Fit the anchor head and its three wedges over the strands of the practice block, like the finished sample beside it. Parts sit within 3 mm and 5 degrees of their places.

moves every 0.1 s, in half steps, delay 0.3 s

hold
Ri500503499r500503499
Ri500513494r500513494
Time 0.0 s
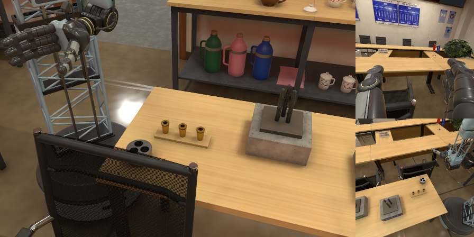C537 R403603453456507411410496544153t500408676i530590678m500590678r470590678e451484529

Ri500520490r500520490
Ri500527483r500527483
Ri500521485r500521485
Ri500514489r500514489
Ri500507494r500507494
hold
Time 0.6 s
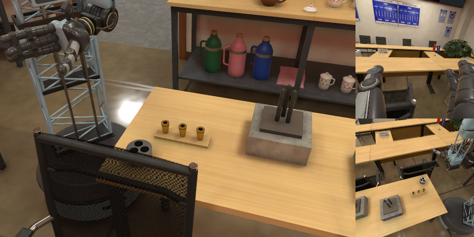C537 R403603453456507411410496544153t500407676i530614665m500590678r470614665e451484529

hold
R502502499504508492500t500504500m500497500
R506504498509520481500t500507500m500493500
R511504496513532467500t500510500m500490500
R515508493515542455500t500510499m500490499
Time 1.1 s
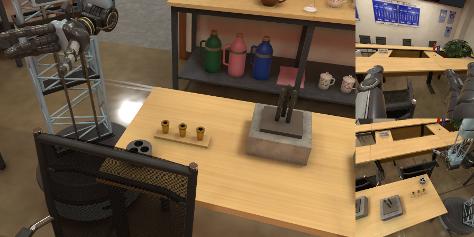C537 R403603453455508411411496545153t500408676i530624657m500590678r470624657e451484529

R519512494515548447500t500509499m500490499
R521512493509550443500t500508500m500490500
R523514495503552442500t500507500m500490500
R522516497499552444500t500506500m500494500
R522520497493552446500t500507500m500495500
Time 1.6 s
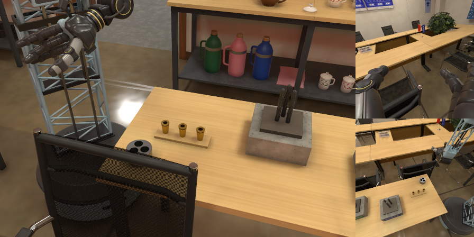C537 R406606453436535432433519572129t500422676i530624657m500574678r470625657e440472531

R522520497489552447500t500507500m500495500
R525522500484552450500t500499500m500497500
R526522502480554452500t500503501i500497503m500488501r500497503
R525526507477554455500t500499499i500501500m500499500r500501500
R525526507473554456500t500503499
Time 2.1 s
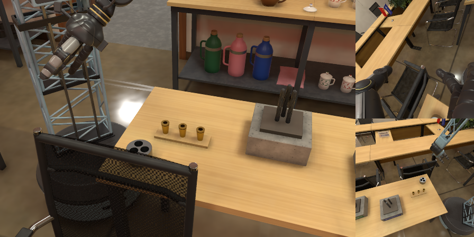C537 R412611453435564459488545588110t500431676i530625657m500564678r470625657e428466529

R526528509472554458500t500501500i500501499m500502500r500501499
R530528509470554459500t500504500m500502500
R531528511469554462500
R529530512468556464500i500502498r500502498
R531530513468556464500
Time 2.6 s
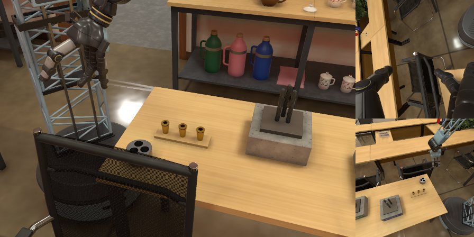C537 R420619455446579471549557566107t500432676i530624658m500561678r470624658e425466528

R531530513468556464500e525506513
R531530513468556464500i500503497
R530530514468556466500r500503497
R532530515468556466500
R534530514468556464500
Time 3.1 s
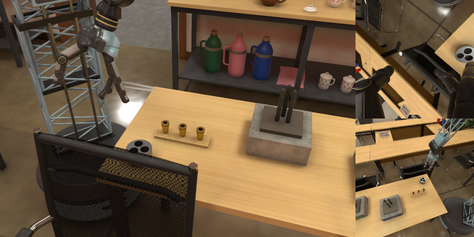C537 R428627458458586470587547513105t500435676i530623659m500562678r470623659e431467530

R530532516470554463500
R530530514471552463500
R531532513471552461500
R532532515472554458500
R532532515474554458500
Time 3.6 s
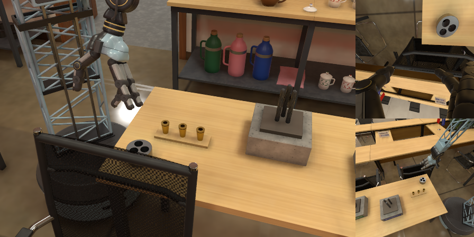C537 R436635461469588464589513457105t500435676i530622659m500562678r470622659e445471539

R530532514473552456500
R531532511475552453500
R531532513479550452500
R531534511482548449500
R528536508483546447500
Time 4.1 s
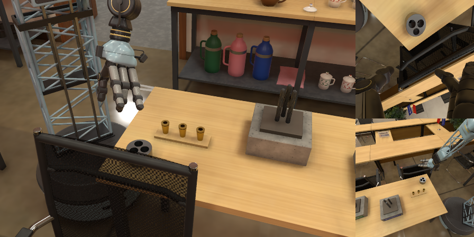C537 R445643464483587454554469422105t500435676i530622659m500562678r470622659e466483555

R530536507484546444500
R530536507488544441500
R527538504491542440500e504530461
R525538500493540439500
R525538498495538437500
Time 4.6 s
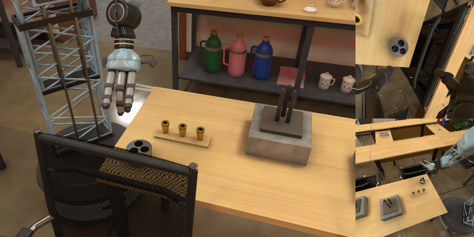C537 R454652466500583444495444417105t500435676i530622659m500562678r470622659e477495561

R525538494496536434500
R522538489500534433500
R520538483500534433500e471548396
R517532482499534437500e473554408
R515528483500530446500e475552422
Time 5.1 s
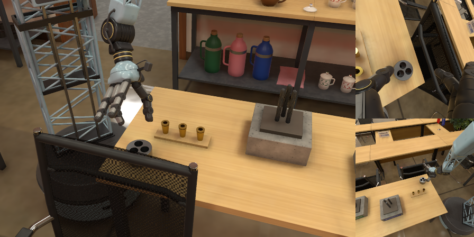C537 R461661466522573435438459433105t500435676i530622659m500562678r470622659e476503546

R509520482501524456500e479542440
R504514486500518468500e485532459
R504508492499510484500e490520476
R504504499500504494500e494508487
R500500500499500498500
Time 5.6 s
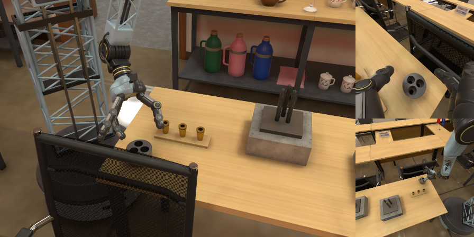C537 R465668461534559427411496455105t500435676i530622659m500562678r470622659e470515526

hold
hold
hold
R490518507i500502498r500502498
R481538514t500504500m500494500
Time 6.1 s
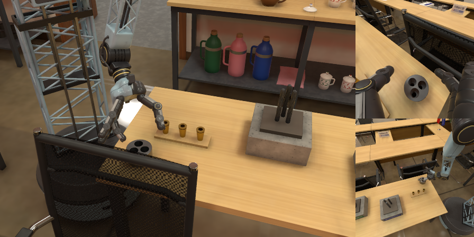C537 R466668460535556425409500458105t500435676i530622659m500562678r470622659e469517522

R481554514t500501500m500499500e512556486
R487558511502500499500t500503500m500497500e513560489
R492558507t500507500i500500499m500490500r500500499
R495552504500500500500t500499500i500503497m500499500r500503497
R497544503t500499500i500505496m500503500r500505496
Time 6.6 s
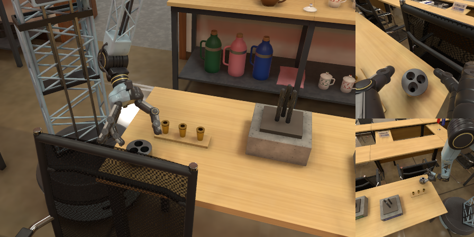C537 R462677462535557425409500458100t500436676i530621660m500560678r470621660e470525520

R499536503t500498500i500505496r500505496
R500530500i500505496r500505496
R500524500
R500514500
hold
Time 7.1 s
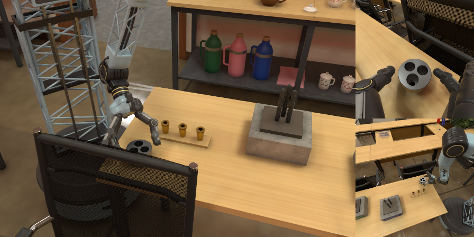C537 R461689463535557426409500458099t500437676i530623658m500559678r470623658e472538518

hold
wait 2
R499500498t500505500m500497500
R497502499t500506500m500495500
R497502499
Rm500495500
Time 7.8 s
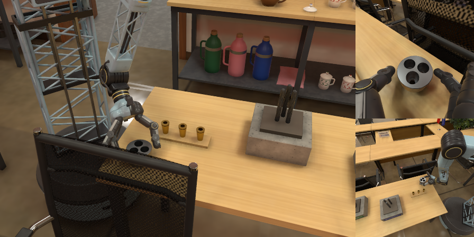C537 R462691463535557426409500458099t500438676i530625657m500560678r470625657e472541517

Rm500495500
Rm500495500
Rt500502500m500495500
Rt500503500m500495500
Rt500504500m500500499
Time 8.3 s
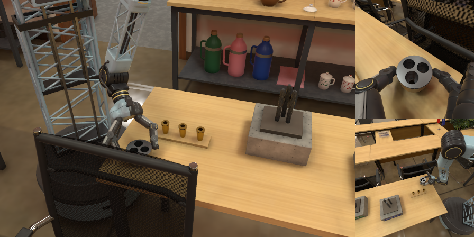C537 R461691463535557426409500458087t500443676i530625657m500553678r470625657e471541517

Rt500505500m500501500
Rt500500499
Rt500507500i500497502m500486499r500497503
Rt500515498i500494505m500473496r500493506
Rt500523497i500493506m500465492r500493506
Ri500492506m500466493r500492506
Rt500524496i500492506m500464492r500492506
Ri500492506r500492506
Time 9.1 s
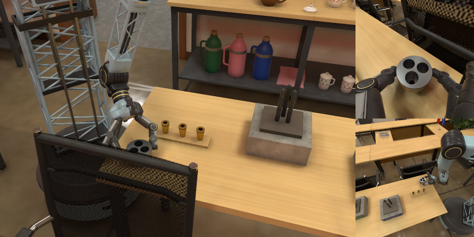C537 R461691463535557426409500458079t500447676i530621660m500549678r470621661e471542516

Ri500492505r500492505
R500496500t500523497i500492505r500492505e507496508
R500480500i500492505r500492505
R500464500i500492505r500492504
R500456500i500492504r500494503
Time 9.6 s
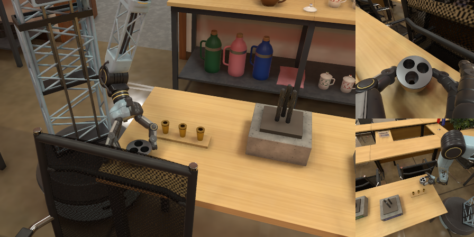C537 R461692463535557426410500457078t500448675i530610668m500549678r470610669e471542516

R497456503
R499472503r500495502
R500498500t500522496i500497501m500477494
Rt500519496m500484496
Rt500495503i500528481m500513508r500528481
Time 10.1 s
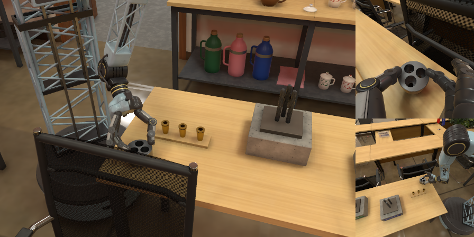C537 R461684463535557426409500457041t500462674i530598675m500525674r470600674e471534518

R500500500t500491504m500516509r500529481
Rt500493504i500523484m500511507
Rt500501502m500500502
Rm500497501
Rt500504500m500496500
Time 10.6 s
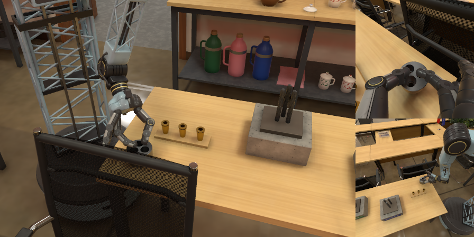C537 R461684463535557426409500458021t500473674i530616663m500517676r470616663e471534518

Rt500505500m500495500
Rt500505500m500495500
Rt500504500m500495500
Rt500504500m500495500
Rt500504500m500495500
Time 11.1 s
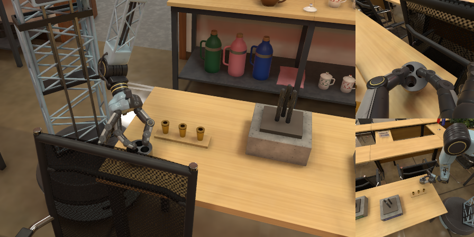C537 R461684463535557426409500458017t500476676i530624657m500516678r470624657e471534518

Rt500504500m500495500
Rt500504500m500497500
Rt500504500
Rt500494504i500496503m500509503
Rt500474508i500486511m500526507
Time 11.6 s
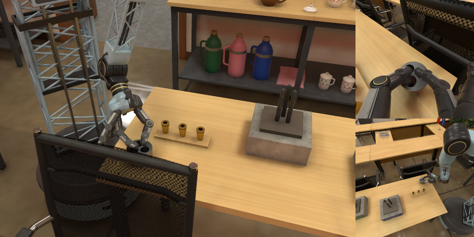C537 R461684463535557426409500458003t500482676i530624657m500508678r470624657e471534518

Rt500444506i500475517m500553507
Rt500436498i500473516m500572497
Rt500451496i500479511
Rt500471493
Rt500485495m500512496
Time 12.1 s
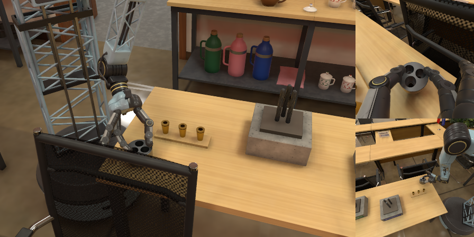C537 R461684463535557426409500458095t500440684i530602673m500558686r470624657e471534518

Rt500490496
Rt500495497i500497500m500501499
R500506500507500502500t500501498i500494500m500496499
R501510502511502503500t500506499i500492500m500492499
R500514500516504503500t500509500i500491500m500490500
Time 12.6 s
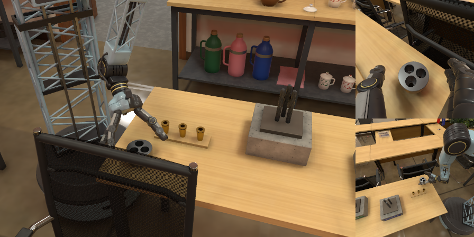C537 R461684463535557426409500458153t500410677i530590678m500589678r470624657e471534518

R499516503518504505500t500510500i500490500m500490500e487480493
R501516502518502505500t500509500i500490500m500490500
R501514504518502503500t500508500i500489500m500489500
R501516502518504503500t500506500i500489500m500489500
R499516503518504505500t500506499i500489500m500489500
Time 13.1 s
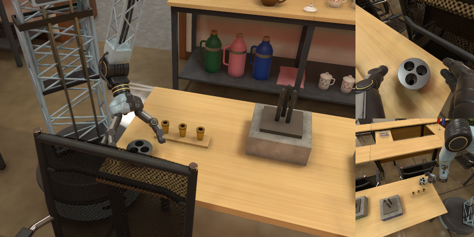C537 R461687464532566432408503460133t500420676i530576678m500576678r470624657e468530516

R501516502518502505500t500507499i500495500m500495500
R501514502516502505500t500508499i500495500m500496500
R500512500514504504500t500508500
R501510502511502503500t500501501i500495500m500494500r500499501
R501506502509502501500t500498500i500499500m500499500r500501500
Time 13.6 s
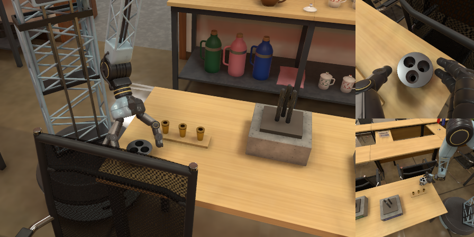C537 R461692464528576442407505463109t500431676i530563678m500562678r470624657e464526513

Rt500501500
Ri500499500m500499500
Rt500509500i500494500m500494500r500497503
Rt500503500i500501500m500501500r500502498
Rt500502500r500502498
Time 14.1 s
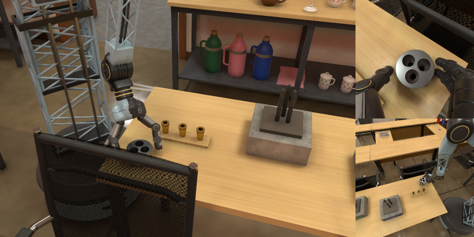C537 R461694465525581447406506465103t500434676i530559678m500560678r470624657e461524510

hold
hold
Rr500503497
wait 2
R498500501t500503500i500497500m500497500r500502498
Rt500505500i500495500m500495500
Ri500495500m500495500
Ri500495500m500495500r500503497
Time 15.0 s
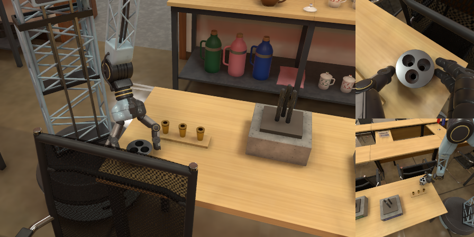C537 R461694465525581447406506465099t500438676i530560678m500560678r470622659e461524510

Rt500502500i500495500m500495500
Rt500502500i500495500m500495500
Rt500503500i500495500m500495500
Rt500503500i500495500m500495500
Rt500504500i500495500m500501500
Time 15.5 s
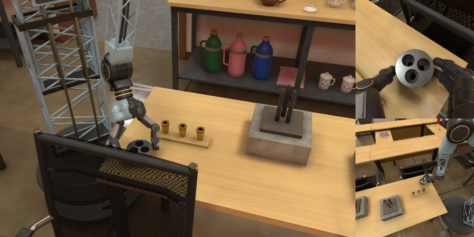C537 R461694465525581447406506465087t500443676i530552678m500553678r470621660e461524510

Rt500505500i500495500m500501500
Ri500499500
Rt500505500i500501500
Ri500496500m500496500r500503497
Rt500512499i500488499m500489500r500500499
Rt500520497i500481497m500483498r500497503
Rt500521496i500481497m500482498r500494505
Rt500523496i500480497m500481498r500494504
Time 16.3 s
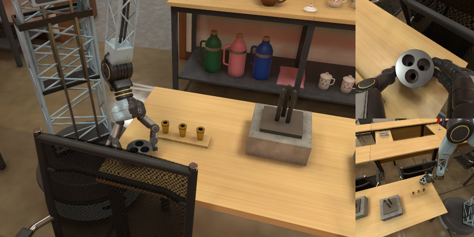C537 R461694465525581447406506466079t500449676i530547678m500551678r470619662e461524510

Rr500493505
Rr500493505
Rr500492505
hold
hold
Rr500492505
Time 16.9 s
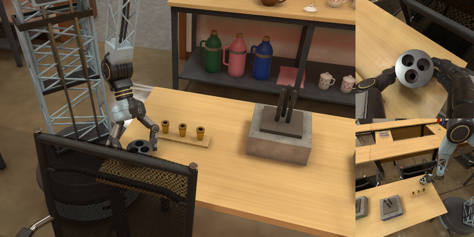C537 R461694465525581447406506466076t500450676i530546678m500549678r470615665e461524510

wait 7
R501496502
R501494502
R501490502r500492505
R500484500
R500480500r500492505e500484506
R500476500m500481497r500492505
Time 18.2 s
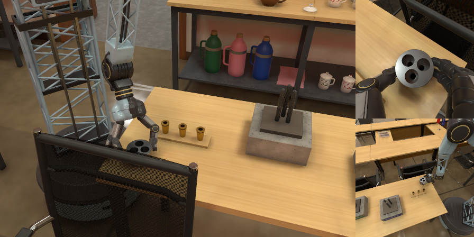C537 R461694465524582447406506466076t500450676i530546678m500549678r470613666e461523511

R498476501r500492505
R498476501r500492504
hold
R501488502
Rr500497501
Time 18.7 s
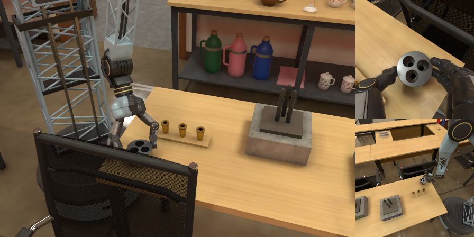C537 R461691465525581448406506465076t500450676i530546678m500549678r470601674e461520512

hold
Rt500523496i500486498
Ri500491499m500480497
hold
hold
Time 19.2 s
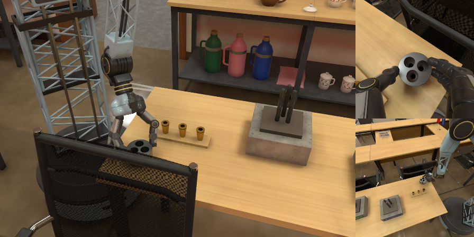C537 R461689465524581446406505466076t500450676i530539677m500550678r470595676e461519513

Rt500517498i500494500m500484499
Rt500504503i500506503m500496502r500499500
Rt500481506i500526505m500515504r500497501
Rt500464502i500542504m500535501r500497502
Rt500460497i500540499m500532499r500497502
Rm500520497r500498501
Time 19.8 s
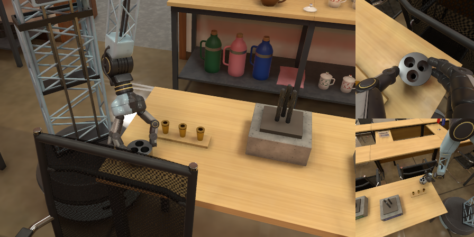C537 R461689465524581446406505465077t500451677i530539678m500551679r470594676e462519513

Ri500514496m500511497
Rt500495498
Rt500497498
R500502500501498504500t500501499i500497499m500498499r500497500
R499504498504494507500t500505499i500492499m500493499r500493500
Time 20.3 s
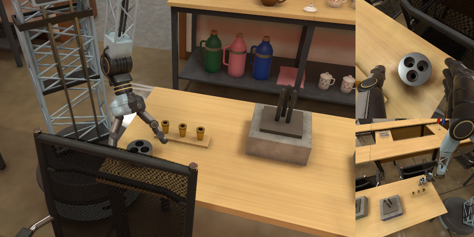C537 R461689465525581447406506466153t500410677i530586680m500586680r470590678e460519512

R501504497507492508500t500508500i500490500m500490500r500490500
R501506496509492510500t500510500i500490500m500490500r500490500
R501506496509492510500t500510500i500490500m500490500r500490500
R501508497509492510500t500508500i500490500m500490500r500490500
R501508497509490510500t500507500i500490500m500490500r500490500
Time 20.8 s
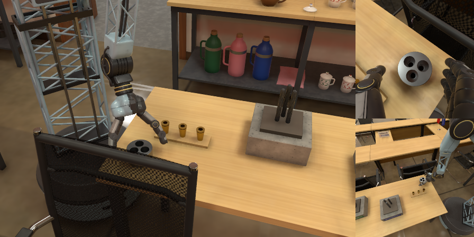C537 R461690465524583450407504463145t500414676i530582678m500583678r470583678e460518512

R501506496509490510500t500506500i500489500m500490500r500489500
R501506497509492510500t500507500i500490500m500490500r500490500
R501506497509492510500t500507500i500496500m500496500r500496500
R501506497509492508500t500508500i500497500m500497500r500497500
R499504496509492508500t500500499i500499500m500500499r500499500
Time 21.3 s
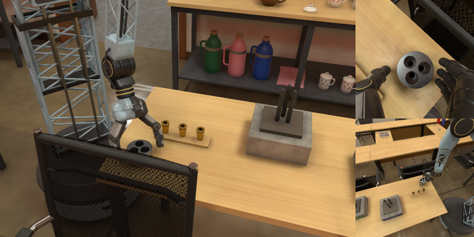C537 R461692464520589458411499455117t500426677i530566678m500567679r470567678e458516511

R499502496506494505500t500505500i500494500m500495500r500494500
Rt500500499i500499500m500499500r500499500
Rt500504500
Rt500506500i500499500m500498500r500499500
Rt500512500i500495500m500494500r500495500
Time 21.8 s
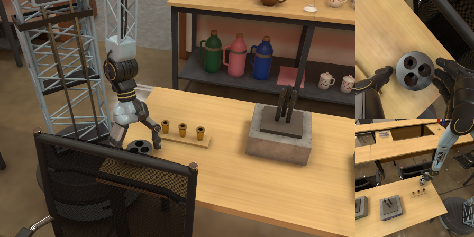C537 R461693463516593466414496449105t500433676i530560678m500561678r470560678e455516508

Rt500501500i500501500m500501500r500501500
Rt500498500
hold
hold
hold
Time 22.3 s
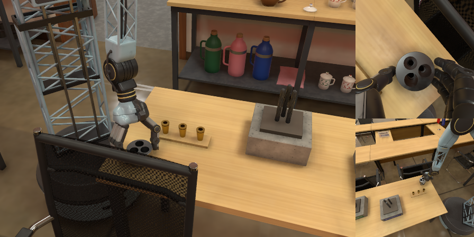C537 R461693463516593466414496449094t500441676i530557678m500558678r470558678e455515508

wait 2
R499502503t500505500i500497500m500497500r500497500
Rt500506500i500496500m500496500r500496500
Ri500496500m500496500r500496500
Ri500496500m500495500r500495500
Ri500496500m500495500r500495500
Ri500495500m500495500r500495500
R500500500500500500500t500502500i500495500m500495500r500495500
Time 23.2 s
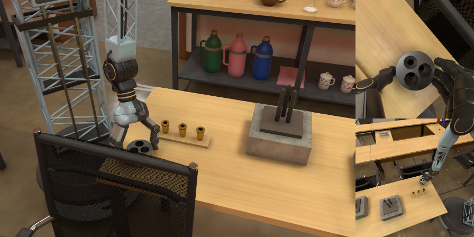C537 R461693464516593466414496449091t500443676i530556678m500556678r470558678e455516508

Rt500503500i500495500m500495500r500495500
Rt500504500i500495500m500500499r500495500
Rt500504500i500495500m500501500r500495500
Rt500504500i500495500r500495500
Rt500504500i500500499r500495500
Rt500499500r500495500
Rr500495500
Rr500495500
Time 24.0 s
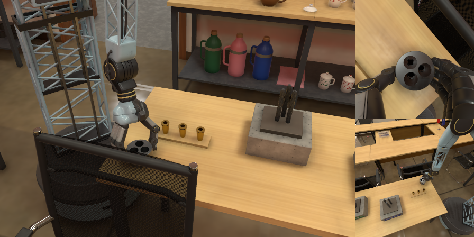C537 R461693464516593466414496449082t500448676i530547678m500552678r470549678e455516508

Rr500495500
Rr500495500
Rr500495500
Rr500495500
Rr500495500
Rr500495500
Rr500495500
Rr500495500
Rr500495500
Rr500495500
Rr500495500
Rr500495500
Rr500495500
Rt500501500r500499500
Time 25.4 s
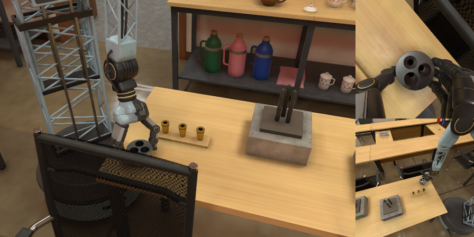C537 R461693464516593466414496449083t500446676i530548678m500552678r470537678e455515509

Rt500509499i500496500m500496500r500495499
Rt500517498i500491500m500491499r500491498
Rt500523496i500488499m500488499r500488497
Rt500521497
Rt500523497i500486499m500487499r500487498
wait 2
R500500500t500522496
R500498500
R500496500
R500494500
R500490500
R500488500
R502488499
R502486499
hold
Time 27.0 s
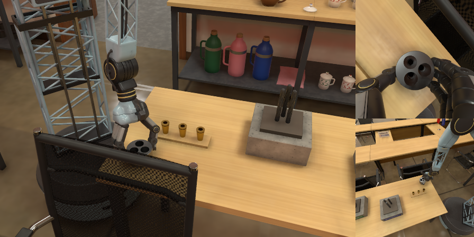C537 R461693464515593466414496449077t500450676i530546678m500550678r470534678e455515509

hold
hold
hold
hold
R498490501
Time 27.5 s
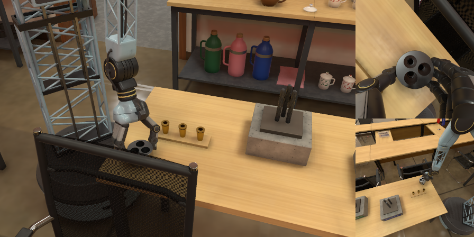C537 R461692464516593467414496449077t500450676i530546679m500550678r470533678e454514508

R498488501
R498486501
R499486503
R499486503
R499486503t500523496i500486497r500491498
R497478503
hold
R499486503
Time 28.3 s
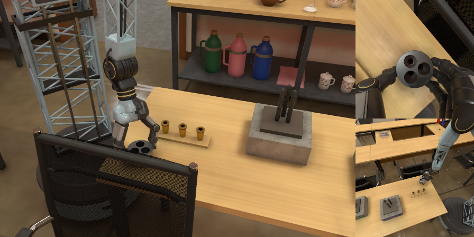C537 R461692463516593467414496449077t500450676i530546679m500550678r470532678e454514508

hold
hold
Ri500484497m500490500r500494498
hold
hold
Rm500490500
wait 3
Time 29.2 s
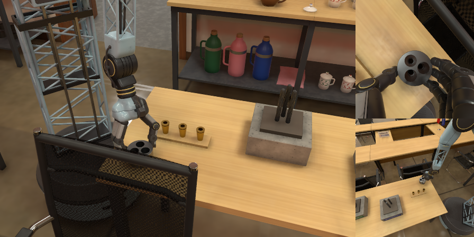C537 R461690464516593467414496449076t500450676i530547679m500550679r470531678e453512509

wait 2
R500502500t500511499i500492499m500495500r500497499
Rt500500501i500499500m500499500r500500501
Rt500499500i500501500m500501500r500501500
hold
Rt500500499i500501500m500501500r500501500
Rt500499500i500501500m500501500r500501500
Rt500495500i500505500m500505500r500506500
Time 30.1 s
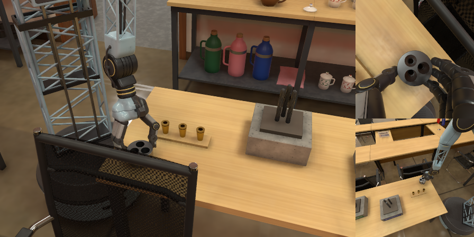C537 R461690464516593466414496449079t500449676i530548679m500551679r470532678e453512509

Rt500491500i500509500m500508500r500514500
Rt500489499i500511499m500511499r500522499
Rt500493500i500507499r500519500
Rt500497500i500502499m500503499r500514500
Rt500500501
Rt500501500m500498500
